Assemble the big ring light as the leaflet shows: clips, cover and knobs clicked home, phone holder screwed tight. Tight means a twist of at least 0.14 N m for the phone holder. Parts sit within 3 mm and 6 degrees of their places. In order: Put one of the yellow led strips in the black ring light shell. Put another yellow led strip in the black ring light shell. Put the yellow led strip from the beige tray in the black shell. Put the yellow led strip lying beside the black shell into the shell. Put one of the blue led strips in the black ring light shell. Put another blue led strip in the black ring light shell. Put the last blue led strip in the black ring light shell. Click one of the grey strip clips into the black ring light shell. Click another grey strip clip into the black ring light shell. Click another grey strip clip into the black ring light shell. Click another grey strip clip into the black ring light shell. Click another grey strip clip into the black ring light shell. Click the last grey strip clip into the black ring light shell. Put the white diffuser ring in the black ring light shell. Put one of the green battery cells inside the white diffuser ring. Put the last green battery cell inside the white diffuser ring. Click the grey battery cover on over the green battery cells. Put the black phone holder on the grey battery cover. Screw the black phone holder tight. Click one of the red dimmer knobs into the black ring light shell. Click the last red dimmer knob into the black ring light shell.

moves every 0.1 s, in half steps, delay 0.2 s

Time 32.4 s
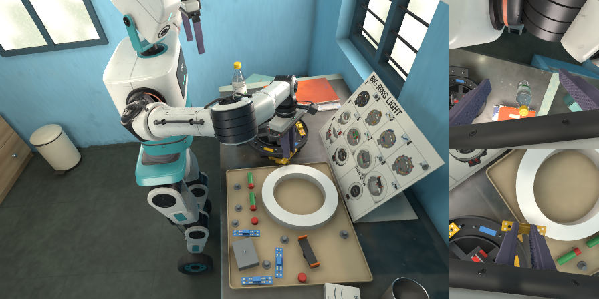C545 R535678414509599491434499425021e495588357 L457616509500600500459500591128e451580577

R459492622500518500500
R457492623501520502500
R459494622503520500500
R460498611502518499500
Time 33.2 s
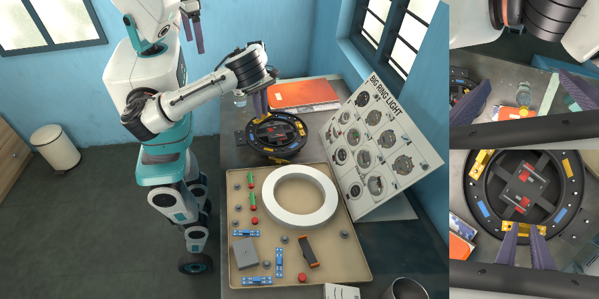C545 R517675465506599489415499447021e502585402 L457616509500600500459500591128e451580577

hold
R500500500501500502500
hold
hold
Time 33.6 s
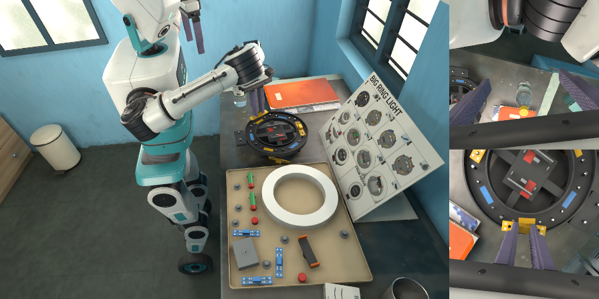C545 R515678471507599489414500448021e502587407 L457616509500600500459500591128e451580577

R500494497500498500500
R501490494500494500500
R502496489500488500500
R502508482500486500500
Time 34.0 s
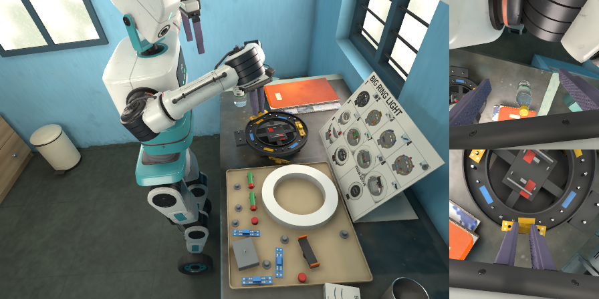C545 R515677471506599490415500448021e502587407 L457616509500600500459500591128e451580577

R502508486500490500500
R501504494
R500500500
hold
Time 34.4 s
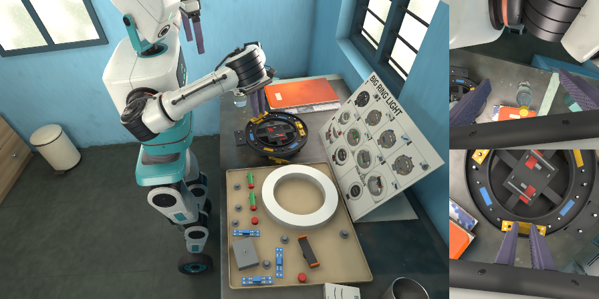C545 R515678468507599491419500441021e503587403 L457616509500600500459500591128e451580577

R500500500
R500510500
R500520500
R500526500
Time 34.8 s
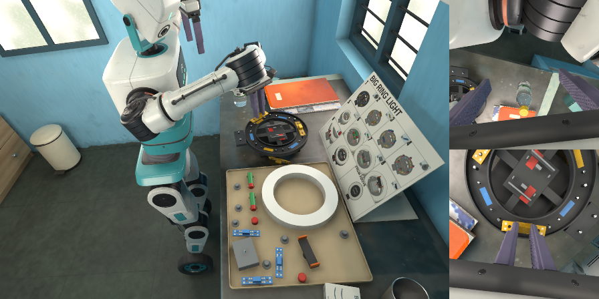C545 R515678468507599490419500441021e503587404 L457616509500600500459500591128e451580577

R500528500
R500518500
hold
hold
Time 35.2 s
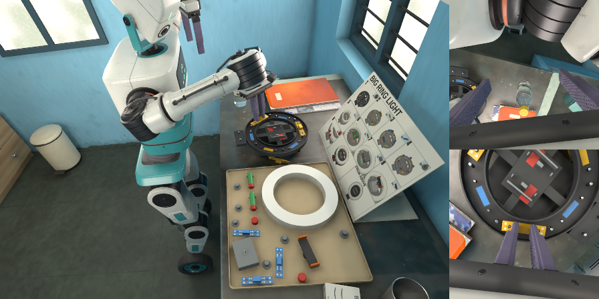C545 R515683468507599490419500441021e503590404 L457616509500600500459500591128e451580577

R501502502500500500515
R501500502500500500505
R500500500
hold
hold
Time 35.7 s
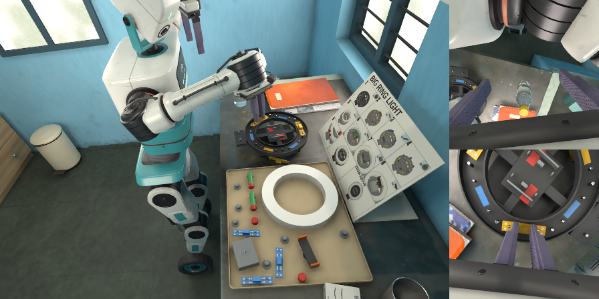C545 R515684468507599490419500441021e503590405 L457616509500600500459500591128e451580577

hold
hold
hold
R500486500
R500472497
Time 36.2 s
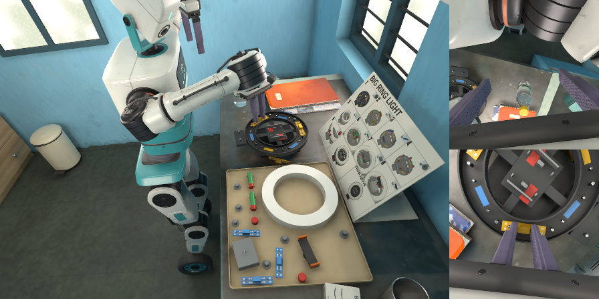C545 R515684468507599490419500441026e504590405 L457616509500600500459500591128e451580577

R504466488500502500500
R508468470500504500508
R518478436503512500500
R525492404505522504515e498484403
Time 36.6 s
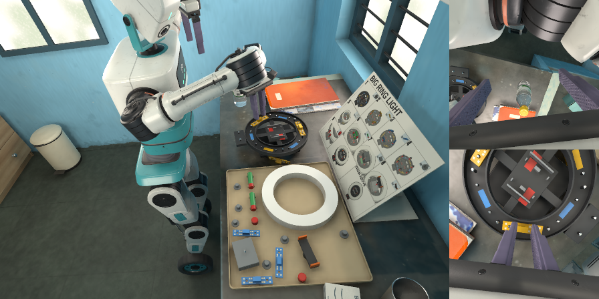C545 R516678466507599490419500442026e503587403 L457616509500600500459500591128e451580577

R532502382506528505500
R534506374505530504523
R534508374505530504500
R533506377507530503500
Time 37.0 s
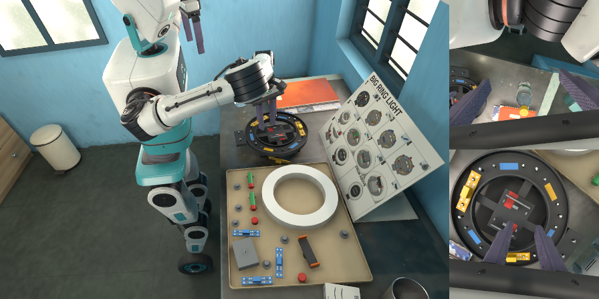C545 R522676444503600493410500456049e502584383 L457616509500600500459500591128e451580577

R531506383507528503500
R528506397504524502500
R522504423501518502500
R515502448501512502504
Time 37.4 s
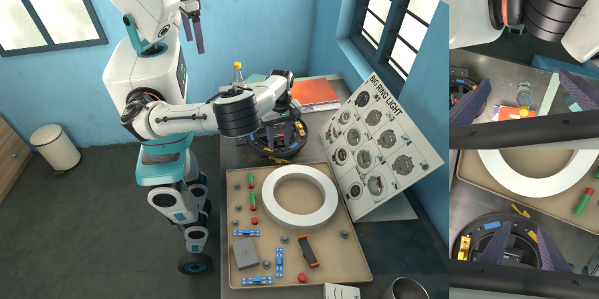C545 R529678418500600499403500477049e496587358 L457616509500600500459500591128e451580577

R507502475500506500500
R503502493
R500500500
R500500500500500500497
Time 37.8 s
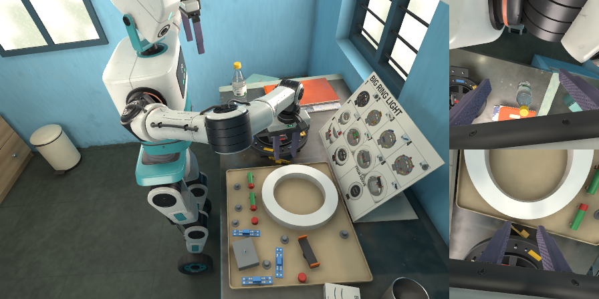C545 R532678408500600500401500484052e491589349 L457616509500600500459500591128e451580577

hold
hold
R500500500500500500507
hold
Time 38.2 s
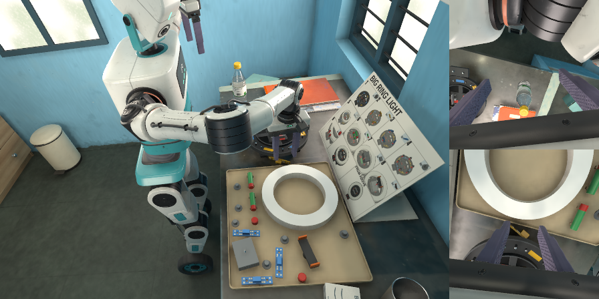C545 R532678408500600500401500484052e491589349 L457616509500600500459500591128e451580577

hold
R505512514500504500500
R508526526500506500500e518504526
R509536523500506500500e520508528
R504538517500506500500
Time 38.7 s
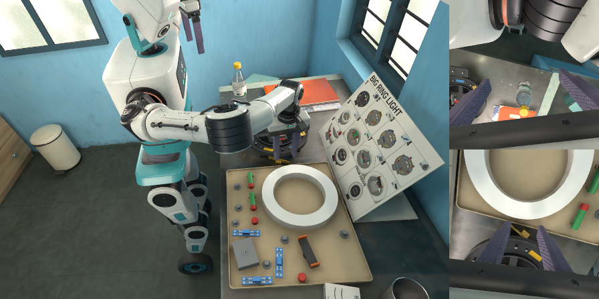C545 R532679409500600500401500486050e492589350 L457616509500600500459500591128e451580577

R500524517
R499508523
R498500528
R496500532
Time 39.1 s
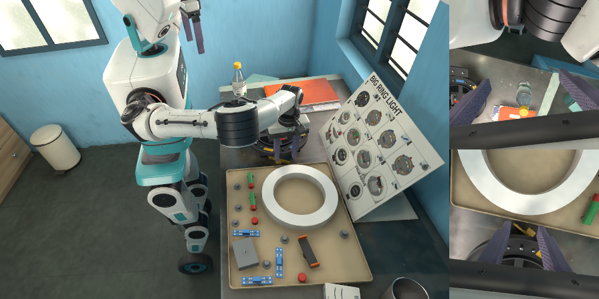C545 R533686414499600500401499490050e496591355 L457616509500600500459500591128e451580577

R496500539
R496500539
R498500538
R496500537
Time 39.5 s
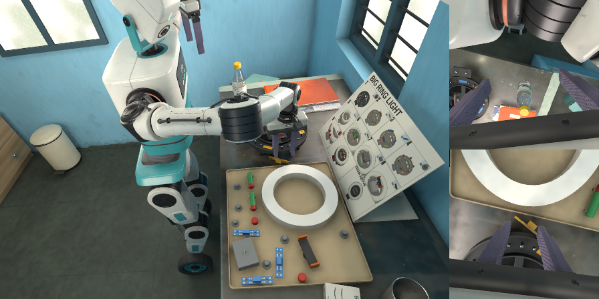C545 R533686419500600499401500489050e498591359 L457616509500600500459500591128e451580577

R496500537
R495500535
R496500525
hold
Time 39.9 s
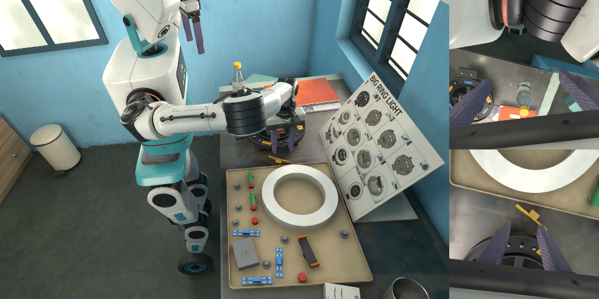C545 R532686425500600499401499489050e500591364 L457616509500600500459500591128e451580577

hold
R497498492500510500494
R496496473497522500488
R490496461491540501500
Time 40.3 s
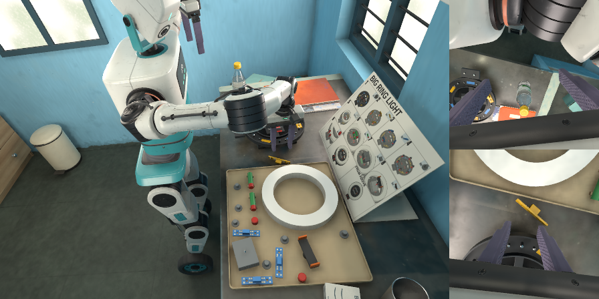C545 R532686427500600499401500490050e500591365 L457616509500600500459500591128e451580577

R481498459490554502483
R482500471490548502500e493476505
R486502483492534503500e491432543
R490500485494526502500e485406572
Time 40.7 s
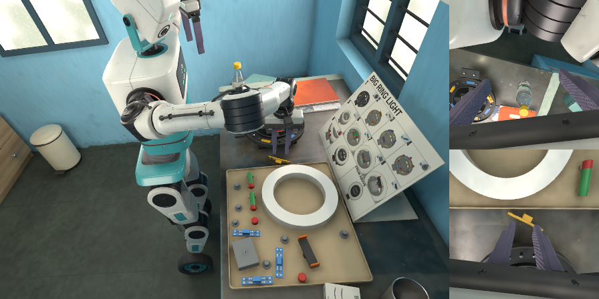C545 R530686420498600494402499518033e499589363 L457616509500600500459500591128e451580577

R493496483493526500500e480416573
R496498488496518501500e487454548
hold
hold
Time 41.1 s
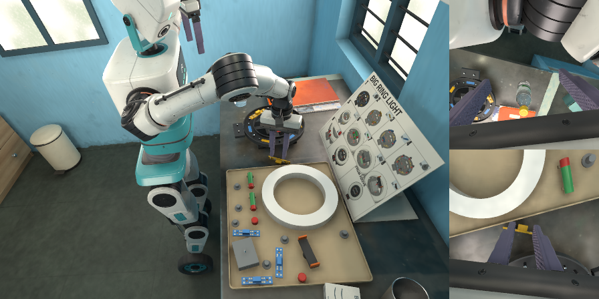C545 R527686416495599490409500540033e496573375 L457616509500600500459500591128e451580577

R500500500500500500500
hold
R500508500
R500518500
R500528500e508510514
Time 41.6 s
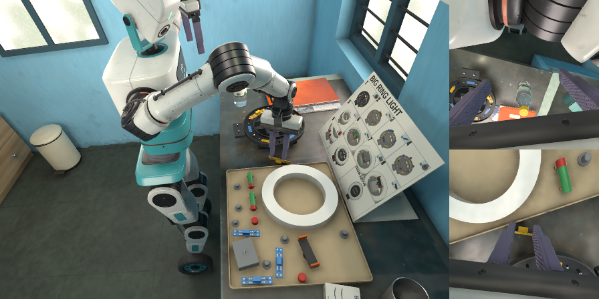C545 R527686415494599489410500543033e495571377 L457616509500600500459500591128e451580577

R501530502500502500500
R503526500
R503520500501500502500
R503512505
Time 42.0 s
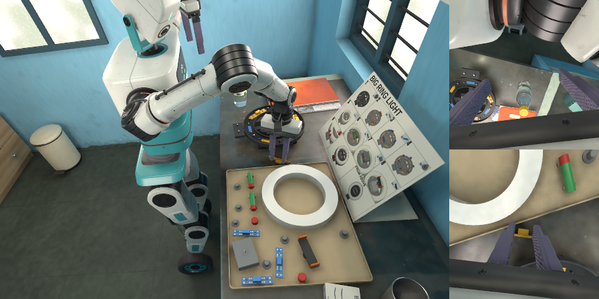C545 R527691415494599489410500544033e497573379 L457616509500600500459500591128e451580577

R505504511
R505500514
R505500514499500498500
R506502515
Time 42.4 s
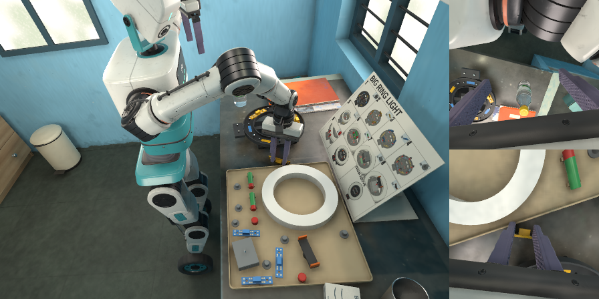C545 R528694417494599490410499544033e498576380 L457616509500600500459500591128e451580577

R506502515e502498520
R504500509500502500500
hold
hold
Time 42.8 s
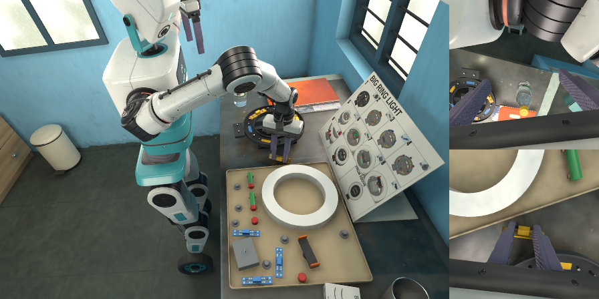C545 R529694420494599489410499544033e499576384 L457616509500600500459500591128e451580577

hold
hold
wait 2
R497500500
hold
